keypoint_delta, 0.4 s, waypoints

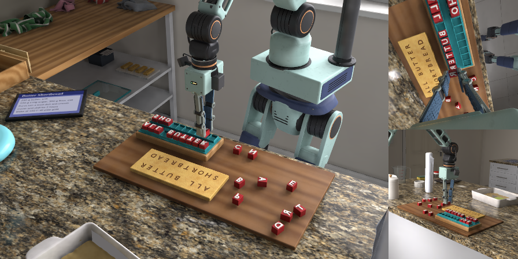R 16 673 1037, 0 100 -1, 54 1 84, 23. Base. Camera 785, -1 55 83, 100 2 0

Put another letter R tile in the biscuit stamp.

R429509589503500508496499499 B500500500
